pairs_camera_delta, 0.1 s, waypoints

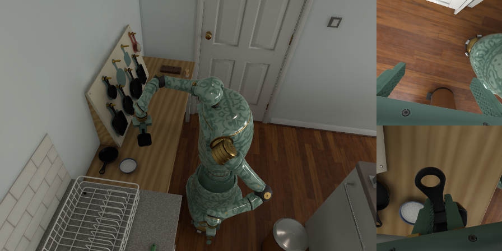R -280 44 1662, -4 71 70, 97 -13 19, 19. L 119 606 1520, -6 67 74, 10 -73 68, 110. Base. Camera 2218, 4 -68 -73

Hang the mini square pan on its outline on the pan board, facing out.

R: position x=-15 y=-104 z=+23 rotation rx=+9.2 ry=-10.2 rz=-6.5 grip=-19 | L: position x=+0 y=+0 z=+0 | base forward=+0 left=+1 turn_left=+0.0
